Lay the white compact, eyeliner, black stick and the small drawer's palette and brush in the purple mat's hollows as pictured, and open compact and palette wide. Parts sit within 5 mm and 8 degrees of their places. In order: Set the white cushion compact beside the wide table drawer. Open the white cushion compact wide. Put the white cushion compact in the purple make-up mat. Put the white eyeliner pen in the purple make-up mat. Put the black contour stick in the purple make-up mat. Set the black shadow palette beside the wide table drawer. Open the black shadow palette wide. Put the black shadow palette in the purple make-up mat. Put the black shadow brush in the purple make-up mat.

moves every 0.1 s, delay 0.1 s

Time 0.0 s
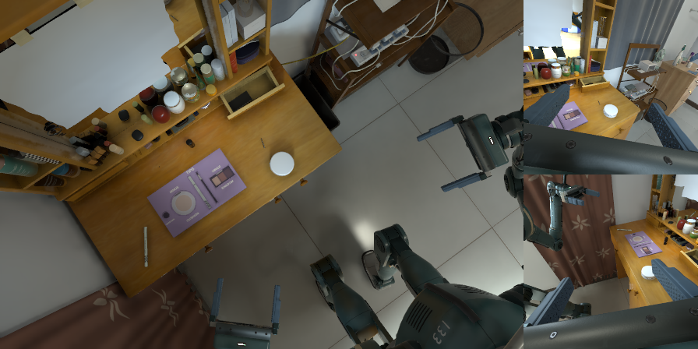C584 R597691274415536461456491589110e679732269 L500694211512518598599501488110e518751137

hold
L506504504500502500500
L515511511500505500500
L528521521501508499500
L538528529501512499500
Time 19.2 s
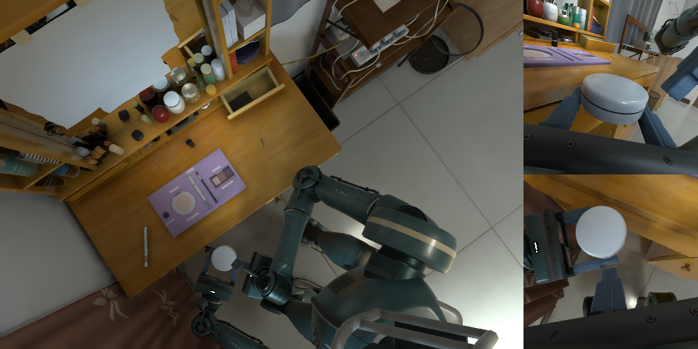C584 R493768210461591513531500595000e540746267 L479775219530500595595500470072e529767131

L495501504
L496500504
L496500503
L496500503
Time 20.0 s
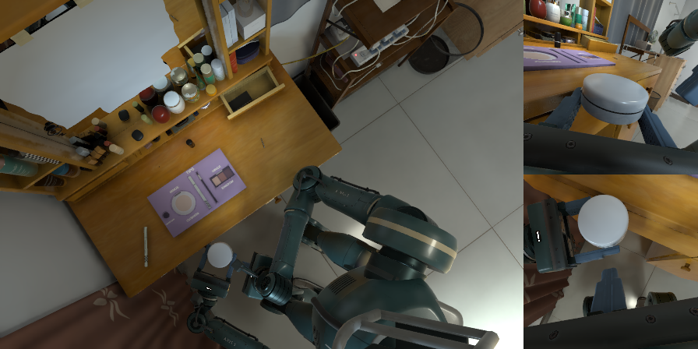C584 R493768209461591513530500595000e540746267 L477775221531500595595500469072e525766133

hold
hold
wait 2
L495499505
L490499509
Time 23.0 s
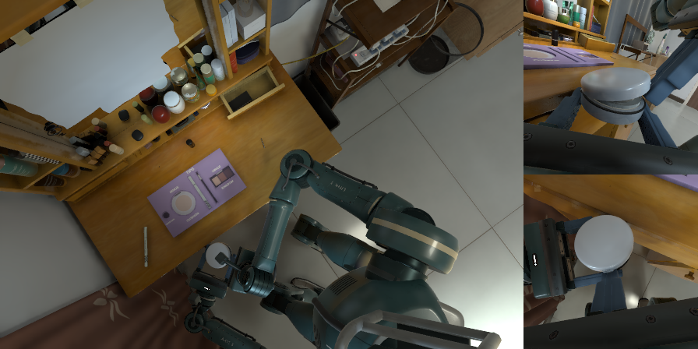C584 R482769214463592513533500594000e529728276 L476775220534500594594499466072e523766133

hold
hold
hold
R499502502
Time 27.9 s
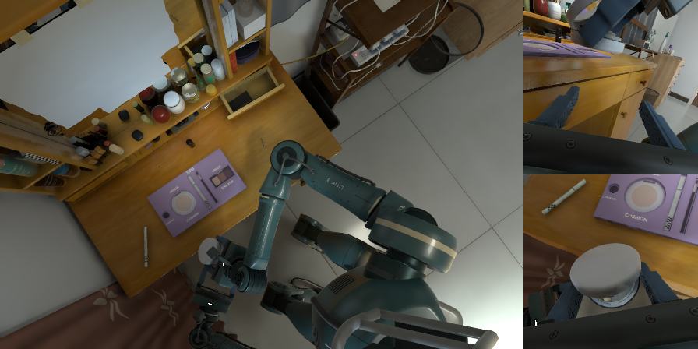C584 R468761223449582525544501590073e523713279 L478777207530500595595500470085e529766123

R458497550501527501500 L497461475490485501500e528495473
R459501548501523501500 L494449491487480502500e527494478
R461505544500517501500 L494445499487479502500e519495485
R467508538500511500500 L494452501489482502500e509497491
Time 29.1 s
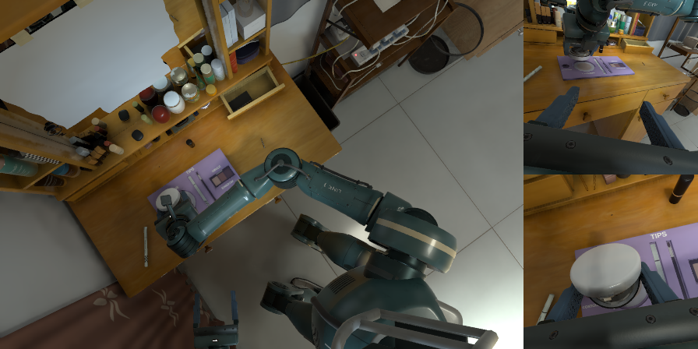C584 R440763256467582547582500557073e519710274 L475747194492525596600500509085e541763110

R514506501
R517512501
R511517501
R504517500500501500500
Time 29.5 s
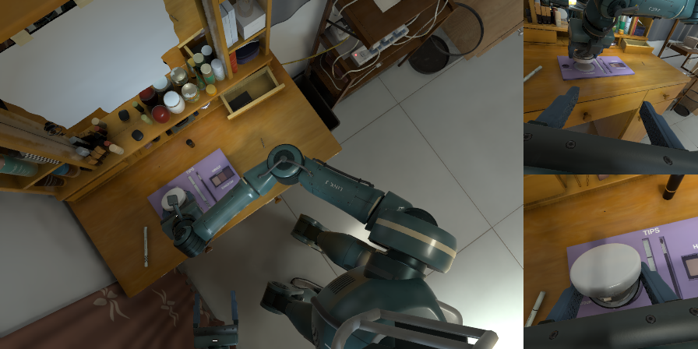C584 R444765256467582547582500557073e521712277 L475747194492525596600500509085e541763110

R501514500
R500508500500500500513
hold
R500501500
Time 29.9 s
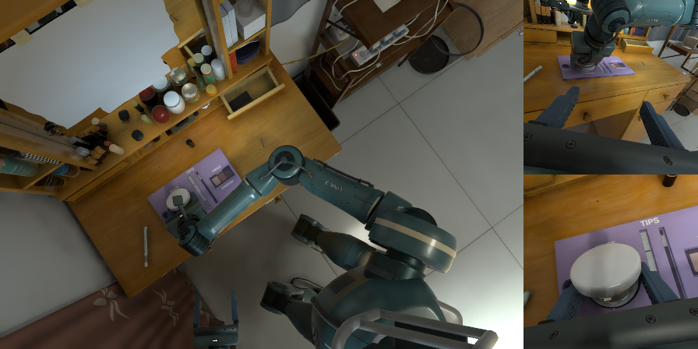C584 R445771256467582547582500557073e522715276 L475747194492525596600500509085e541763110

hold
hold
hold
R502489497
R505475494
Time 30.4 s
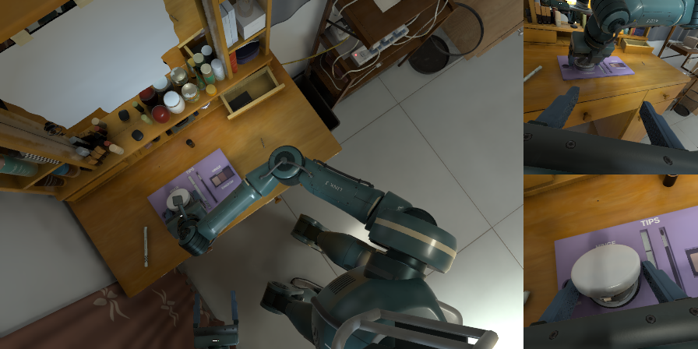C584 R445771256467582547582500557086e522715276 L475747194492525596600500509085e541763110

R509459490
R514455488501498500500
R517462490501487501500
R519474495502475502500
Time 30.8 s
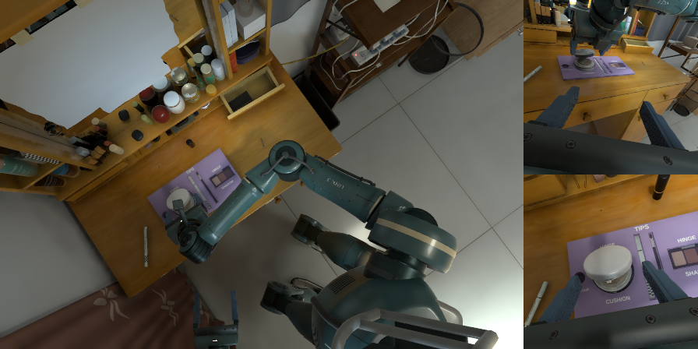C584 R449757252467582547582500558086e522709279 L475747194492525596600500509085e541763110

R521484499502468503500
R523487499502465503500e535487540
R525488498502465503500
R525488498501466502500
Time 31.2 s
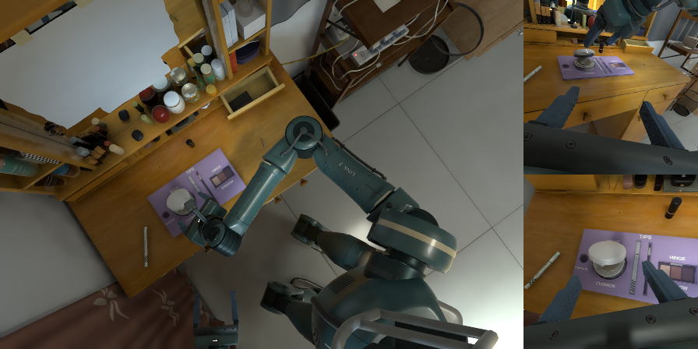C584 R457748251447579531551501586086e533704294 L475747194492525596600500509085e541763110

R521491498501472502500
R516492498501479502500
R509496498501489501500
R503499500500496500500
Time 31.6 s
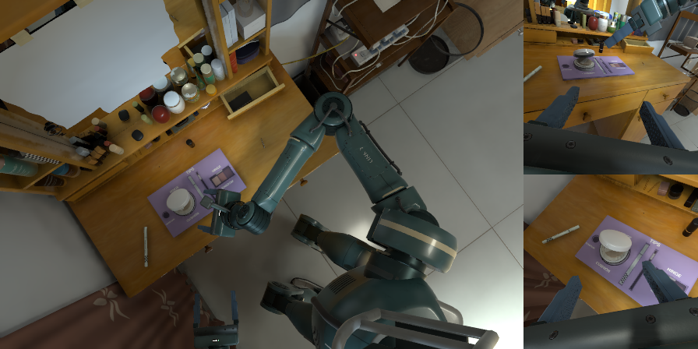C584 R466744250436576508512500599086e547701305 L475747194492525596600500509085e541763110

hold
hold
R507501512500501499495 L488500505495499499500
R517501524500503499485 L474501510490497498500
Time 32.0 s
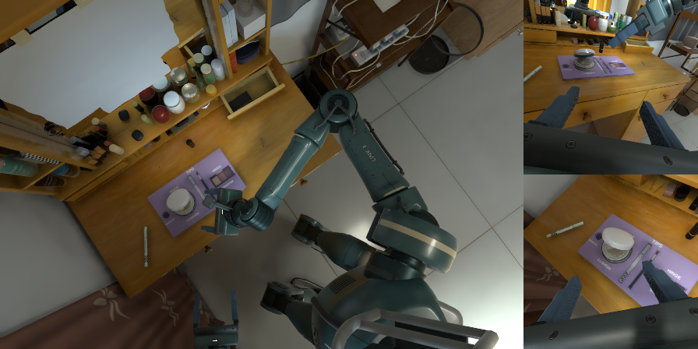C584 R467744250436576506508500600086e549701306 L475747194492525596600500509085e541763110

R527502539500504499500e543494518 L457502515483496497500e439500514
R534503548499504499485e557492519 L447504518479495497497e427495522
R538503554499505499500e567492517 L445505517479494497500
R539504555500505499488e567491510 L450507515480494497487
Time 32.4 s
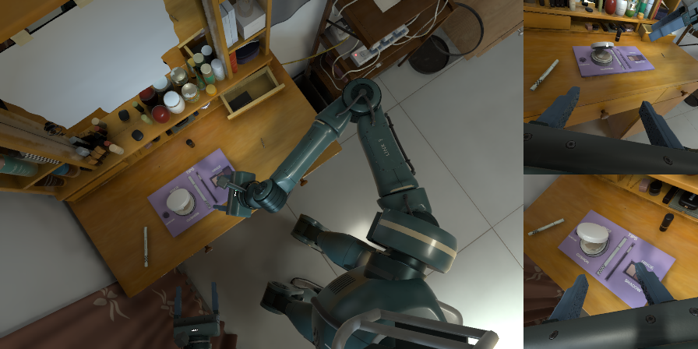C584 R477744265437577508513500599062e565699313 L459748200489546588599498513082e518762115

R538503554500505498500 L457508513483495497500
R536503551500505498494 L463508511485495497481
R529502541500504499500 L466510510486496498500
R520501528500503499500 L466511510487496498480
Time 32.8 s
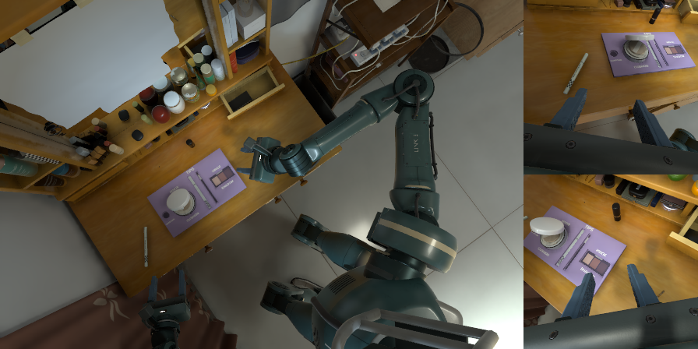C584 R493746287439579512520500598046e592695315 L441751206486567573598498521061e496755124

R509501514 L466513510487496498500
R503501505 L467513510487496498486e475481525
L471511508489497498500e479482524
L477509506491498498500
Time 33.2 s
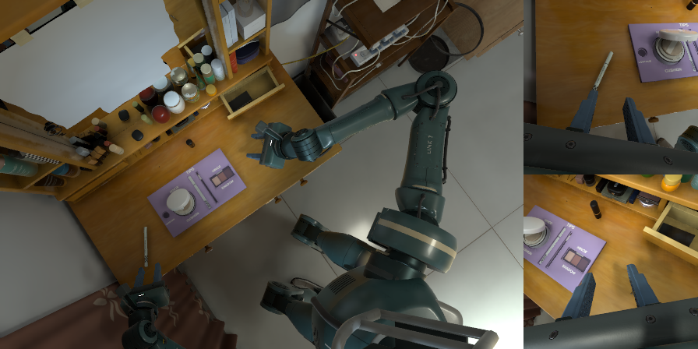C584 R498746295440579514523500597046e601693314 L427756211485580558597499526032e484747133

L487505503495499500500
hold
hold
L500500500500499500500
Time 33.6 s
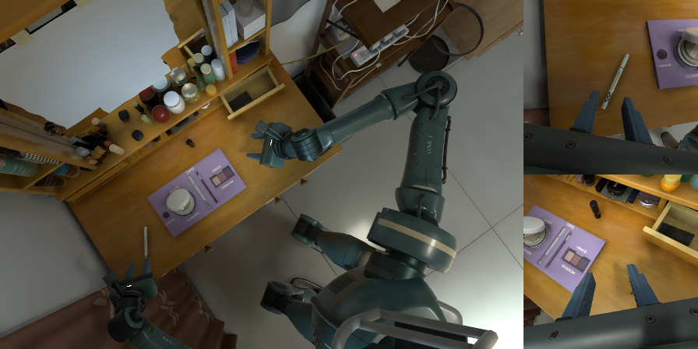C584 R498746295441579514523500597046e601693314 L420759213485585551596500527032e480743138

hold
hold
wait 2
R500499500
R500499499
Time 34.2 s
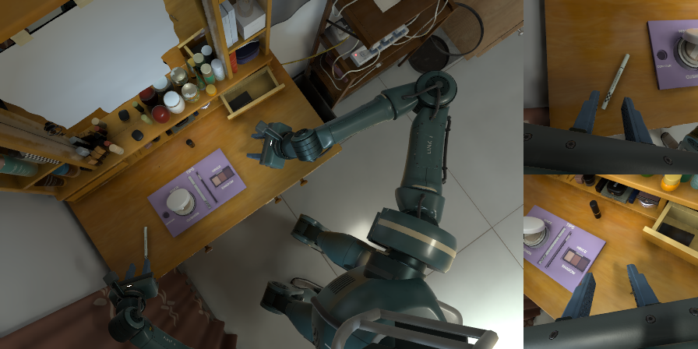C584 R498746295441579514523500597046e601693314 L420759213485585551596500528032e480743138

hold
hold
hold
L498511505500501500496
L497521509500501500493
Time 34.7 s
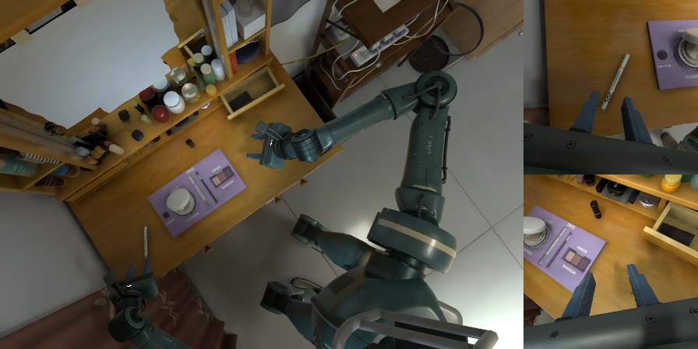C584 R498746295440579514523500597046e601693314 L420759213485585551596500528032e480743138

L497526510
L497524509
L497521508
L498517507
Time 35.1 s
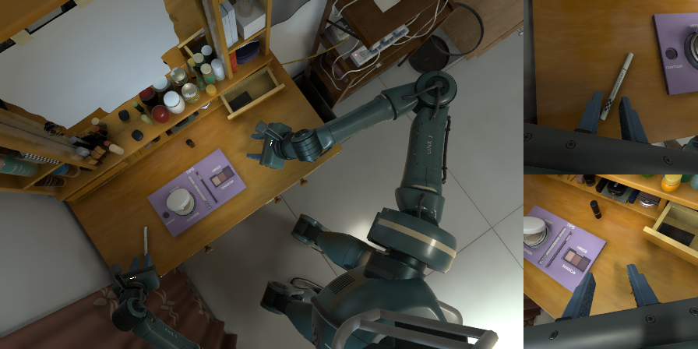C584 R498746295441579514523500597046e601693314 L419768217486585551596500527025e481744141

L499509504
L500503501
hold
L500500500500500500475
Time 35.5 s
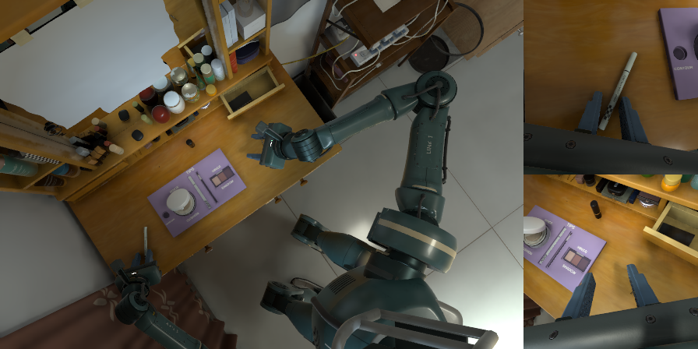C584 R498746295440579514523500597046e601693314 L419773218486585551596500527025e481744142

hold
hold
hold
hold
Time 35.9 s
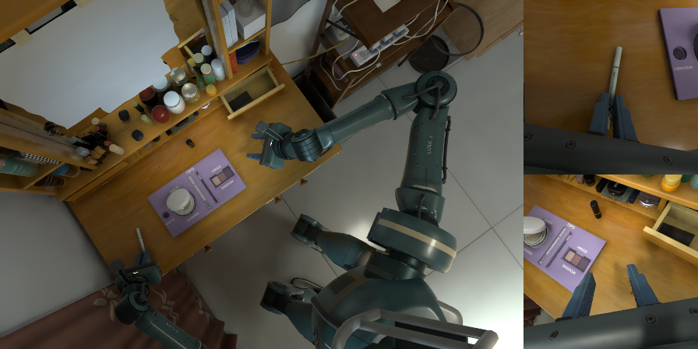C584 R498746295441579514523500597046e601693314 L419773219486585551596500527007e481744142

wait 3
L504488502500497500500e502501503
L508474505500495500500e501500505
L514463511500493500500e500499508
L519461516500492500500e499498512
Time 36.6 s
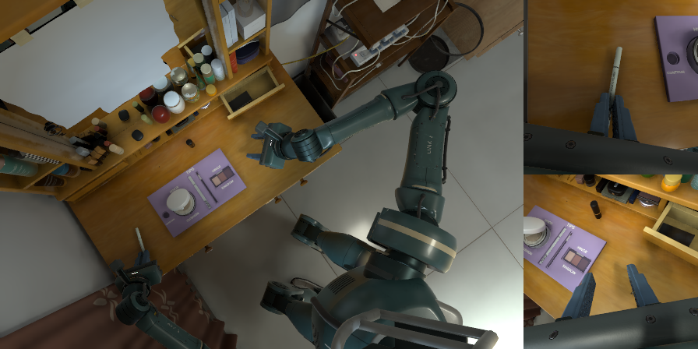C584 R498746295440579514523500597046e601693314 L420768219484585550595500531007e482744143

L529461525500491500500e497495511
L538465532500490500500e492489509
L543475538500491500500e490486510
L542485540501493499500e491486514
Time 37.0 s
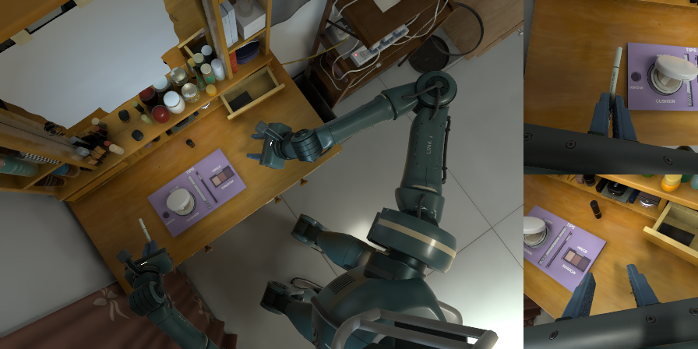C584 R498746295441579514523500597046e601693314 L432752229477585548590501543007e480742147

L541496541501495499500e496489519
L540503542500496500500e498489522
L539507542500496500500e500488525
L536507540500496500500e499485525
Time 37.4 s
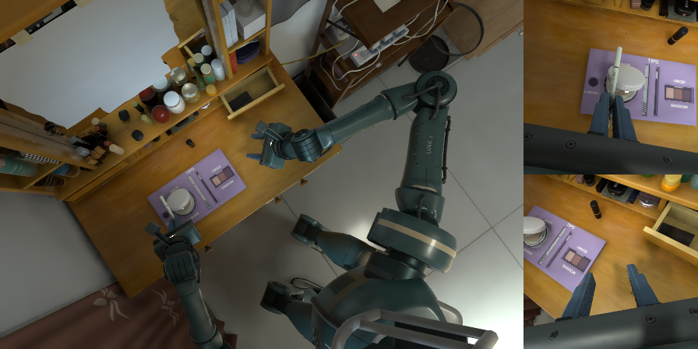C584 R498746295441579514523500597046e601693314 L449749246473585546586500550007e478737155

L530506532501497499500e499486521
L522505523501498500500e501491517
L512503512e503498510
hold
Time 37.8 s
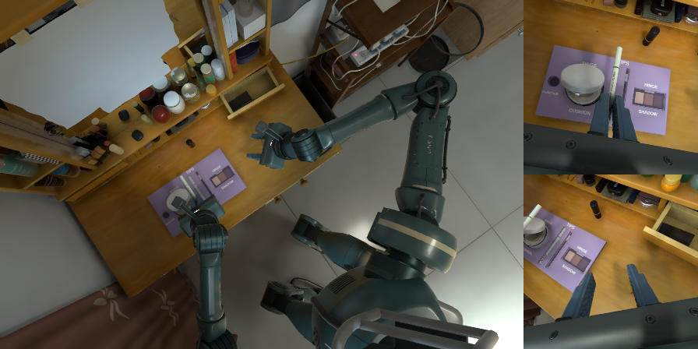C584 R498746295441579514523500597046e601693314 L462751259471585544584500554007e478731164

hold
hold
hold
L500510500e497499497
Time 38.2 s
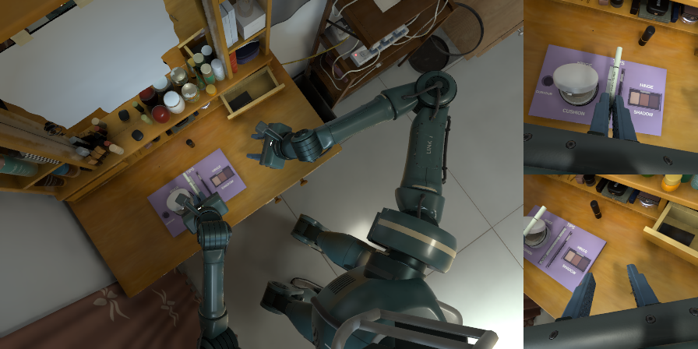C584 R498746295441579514523500597046e601693314 L463752260471585545584500554007e478732165

L499521500e496499494
L499529500500500499500e499503494
L500531500
L501530500
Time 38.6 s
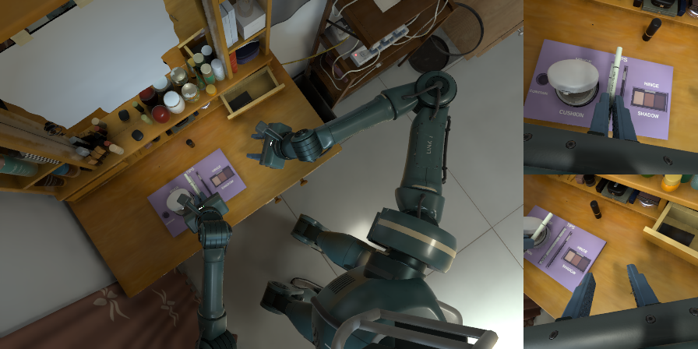C584 R498746295440579514523500597046e601693314 L463759260471585545584500554007e478732163

L500525500
L500518500
L500512499499500500510
L500506499499500500507
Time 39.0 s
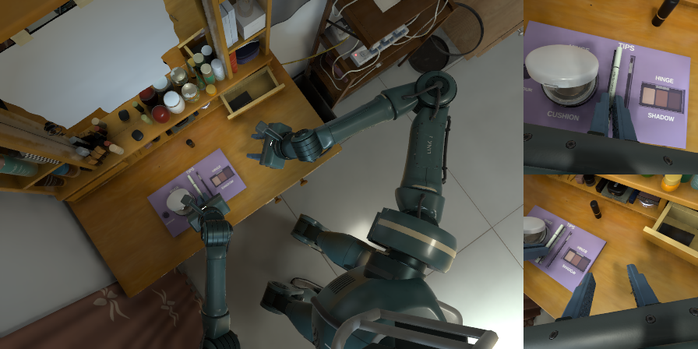C584 R498746295441579514523500597046e601693314 L463769261472585545584499554007e480735161

hold
hold
hold
hold
R486502502500502500500 L503490498
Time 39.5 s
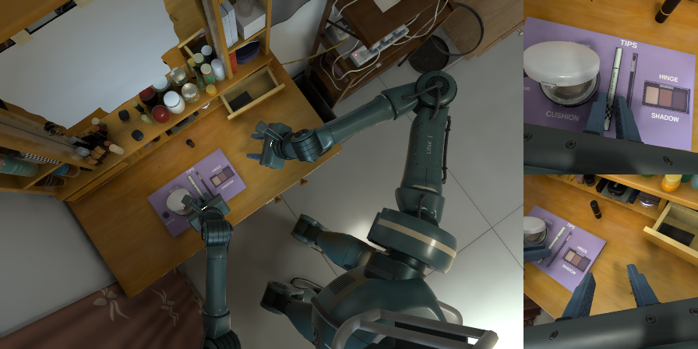C584 R498746295441579514523500597046e601693314 L463770260472585544584500554014e480736161

R471504504500505499500 L506478495
R453506506499507499500e448506505 L509465487501501500500
R442507507499509498500 L514461476502504500500
R436507507500510498500 L520466463504511501500
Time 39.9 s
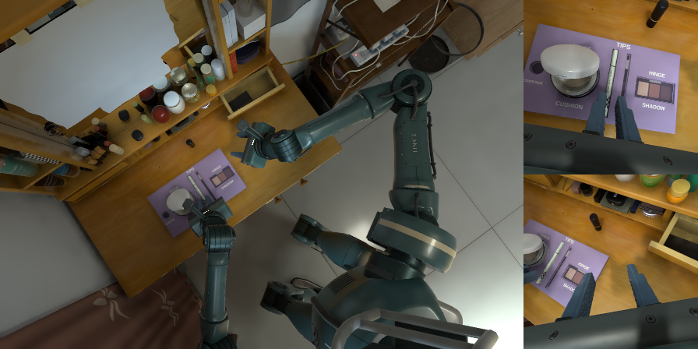C584 R484748297443580518530501595046e588695316 L466760256472585545585500553014e478734159

R438507506500510498500 L524475452507518502500
R452506506500508499500 L527481446508522502500
R467504504500505499500 L528482446509523502500
R483502503500503500500 L528482447509523502500
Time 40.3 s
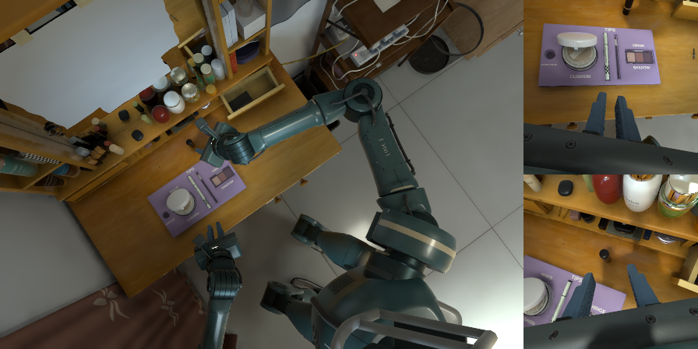C584 R462751299448582524542500591046e562699312 L476750236483579559595498530014e474735138

L526483449508522502500
R500500499500500500500 L500500499500500500500
hold
R499500499
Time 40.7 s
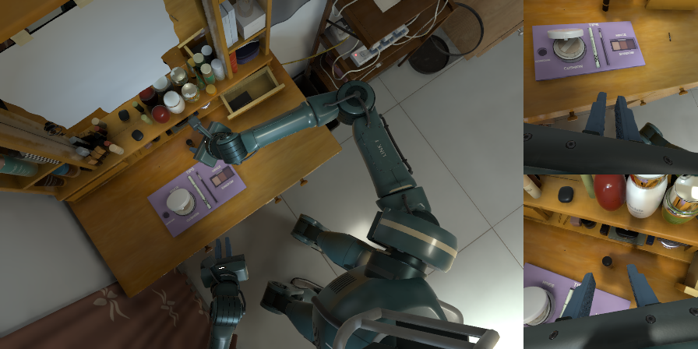C584 R459751299448582524543500590046e558699311 L481746229489575565598498518014e474735125

R499500500
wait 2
Le506509503
Le517523508
Le526531513
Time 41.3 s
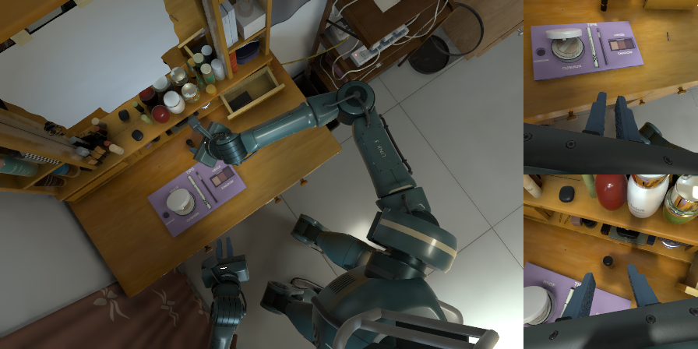C584 R459751299448582524543500590046e558700310 L481746229490575565598498518014e475736125

L501500501e530532516
Le532531519
L500501500e533529521
L501501500e535526523
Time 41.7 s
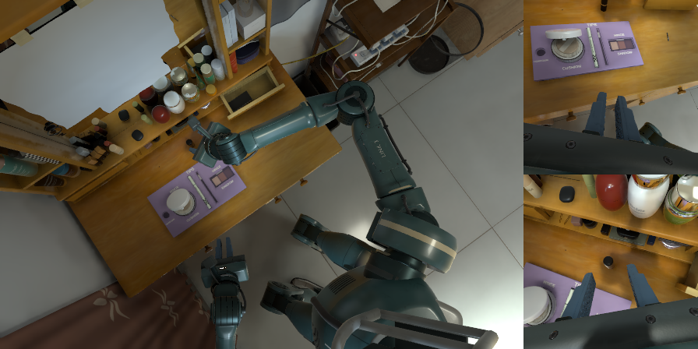C584 R459751299448582524543500590046e558699311 L481746229490575565598498518014e486749132

Le535522524
Le524513517
hold
hold
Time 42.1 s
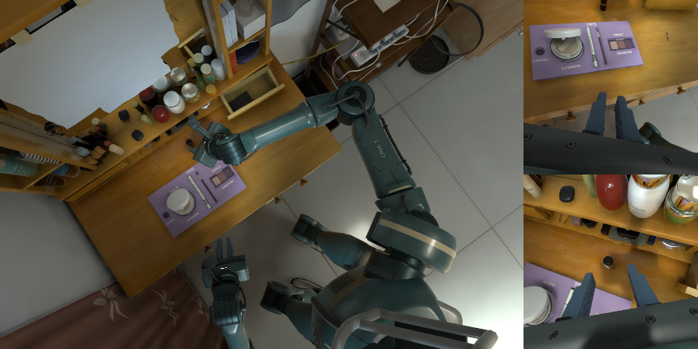C584 R459751299448582524543500590046e558700311 L481747229490575566598497518014e499758140

hold
R494508501500500500497
R489516502500500500494
R486522503
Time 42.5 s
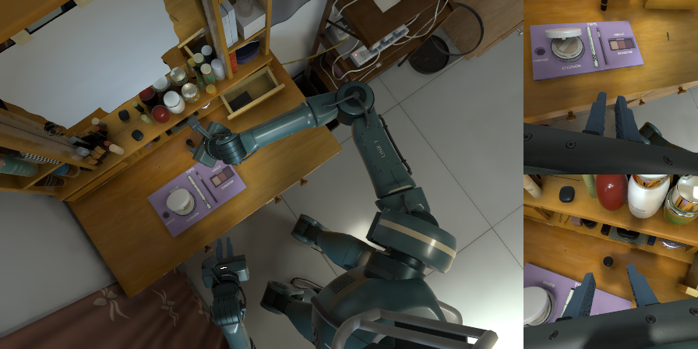C584 R458752299448582524543500590043e557700310 L481746229490575565598498518014e500758141

R486521503
R488520503
R491517503
R493515503
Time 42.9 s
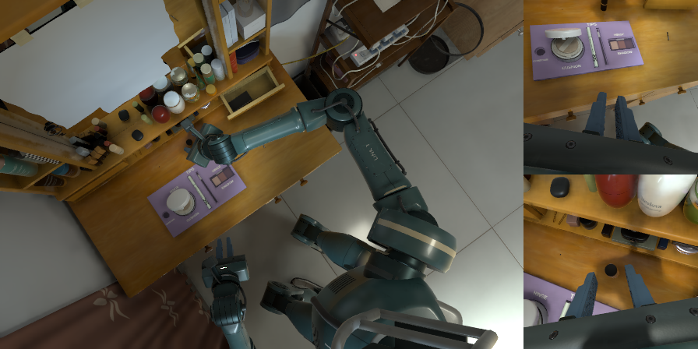C584 R453761300448582524543500590040e552704307 L481747229490575565598498518014e500758141

R495513503
R497508501
hold
R500500500
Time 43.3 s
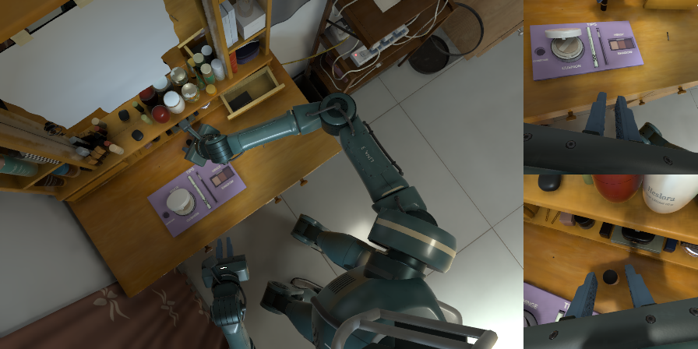C584 R450766301448582524543500590040e550707306 L481747229490575565598498518014e500758141

R500500500500500500472
hold
R500500500
hold
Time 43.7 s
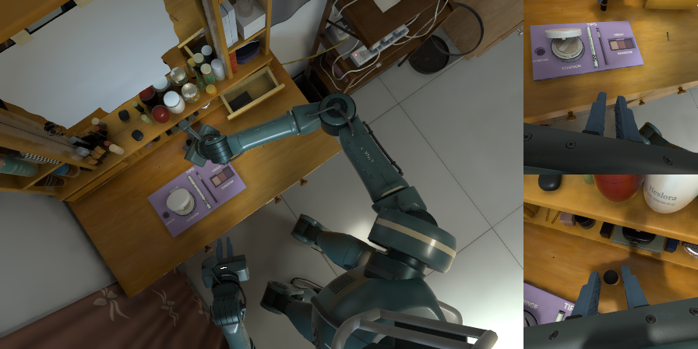C584 R450766301448582524543500590026e550707306 L481747229490575565598498518014e500758141

hold
hold
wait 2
R500486500500500500490 L502501495506505499505
R500472500 L504501489513510499514
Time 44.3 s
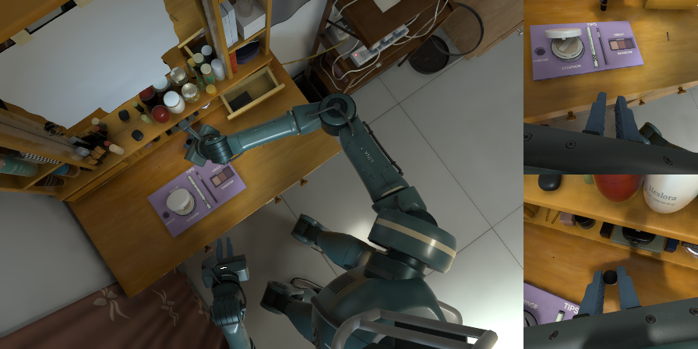C584 R450766301448582524543500590019e550707306 L481746229490574566598497518014e500758141

R499459498 L505501482520513499500e525510454
R497457492500498500500 L507500479524515498523e531509450
R492461477500492500500e492481499 L507500477525517498500e532504451
R486469460500485500500 L507499476526517498532e529500458
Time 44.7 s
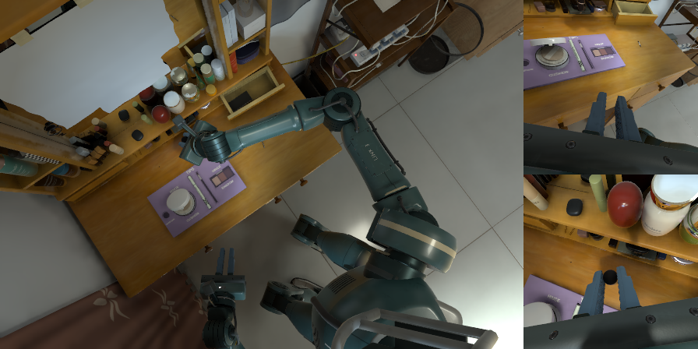C584 R449749299447582523541500591019e551701307 L484747222507552585600493496015e508762124

R481479446501480500500 L507499476526517498500e527499469
R479488438500478500500 L507500476525516498522e523501481
R478494434500478500500 L505499480521514499500
R478499436500479500500 L504498485516510499500
